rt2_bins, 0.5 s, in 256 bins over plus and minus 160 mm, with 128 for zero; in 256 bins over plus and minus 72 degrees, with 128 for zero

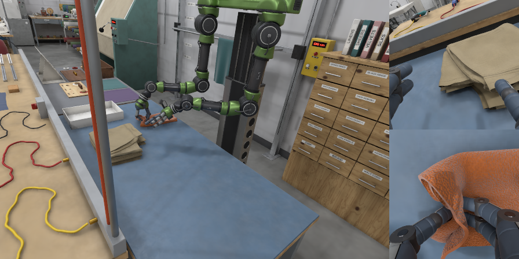R 454 -351 31, -5 0 -100, -100 5 5, 7, tips 0 -10 145, 12 15 145, -12 15 145. L 550 -74 152, 93 0 -38, -16 -91 -39, 109, tips 0 64 145, 12 -62 147, -12 -62 147. Base. Camera 1103 921 737, -58 -66 -47, -78 63 8

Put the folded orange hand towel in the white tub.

0 123 127 157 127 125 128 255 128 128 128 128 128 128 128 128 128 128 128 128 128 128 128 34 128 128 128 128 128 128 128 128 128 128 128 128
